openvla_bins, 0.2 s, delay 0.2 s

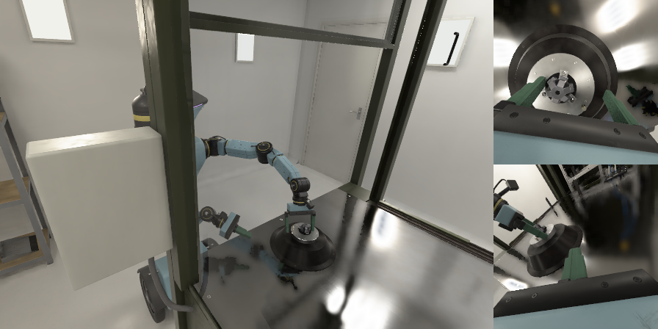R 10 316 1096, 90 41 -17, -40 59 -71, 0. L 248 301 1145, 2 99 10, -99 3 -11, 110. Camera 841, 4 -91 -42

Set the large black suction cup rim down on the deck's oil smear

128 128 128 128 128 128 0 103 128 126 143 132 131 255
